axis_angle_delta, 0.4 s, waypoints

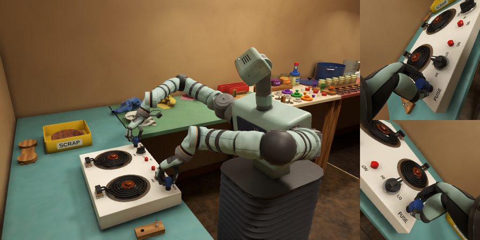R 531 -337 99, -1 0 -100, 99 11 -1, 19, tips 12 23 104, 21 55 105, 5 56 105. L 532 33 95, 0 1 -100, -93 37 0, 19, tips 11 -24 104, 21 -55 105, 5 -56 105. Base. Camera 872 780 663, -42 -82 -37, -89 45 1

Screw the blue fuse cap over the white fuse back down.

right position: 0.0 -0.1 0.0; rotation: 0.01 -0.01 1.00 49.8; gripper: 0.4; thumb: 0.3 1.8 -0.6; index: -0.3 -1.2 -0.4; middle: 0.0 -1.0 -0.4
left position: 0.0 0.0 0.0; rotation: -0.01 0.00 -1.00 49.8; gripper: 0.5; thumb: 0.4 -1.6 -0.5; index: -0.3 0.8 -0.3; middle: 0.0 0.8 -0.3
base: -0.1 0.1 0.0
